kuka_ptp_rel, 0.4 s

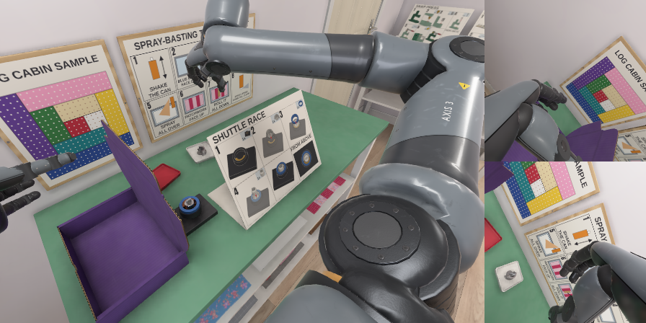R joints 68 102 -57 120 67 -64 23, 589 -402 362, 16 -45 -88, 97 23 6, 48, tips 17 16 124, 26 79 125, 6 81 125, -16 80 121. L joints 71 63 -47 128 -132 76 -16, 531 -5 350, 54 -78 -32, -65 -62 43, 96, tips 17 13 122, 29 -106 123, 6 -107 125, -18 -107 121. Torso joints 662. Base. Camera 111 -58 604, 54 -52 -66, -69 -72 0

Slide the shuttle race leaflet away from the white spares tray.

R: PTP_REL {A1 3.04, A2 -7.12, A3 -0.57, A4 -8.46, A5 6.81, A6 -17.01, A7 -5.56}
R: GRIP(44.9)
R: SET_thumb({thumb_x 0.6, thumb_y 4.1, thumb_z 0.1})
R: SET_index({index_x -0.2, index_y -3.0, index_z 0.0})
R: SET_middle({middle_x 0.0, middle_y -3.6, middle_z -0.2})
R: SET_ring({ring_x 0.5, ring_y -2.3, ring_z 0.0})
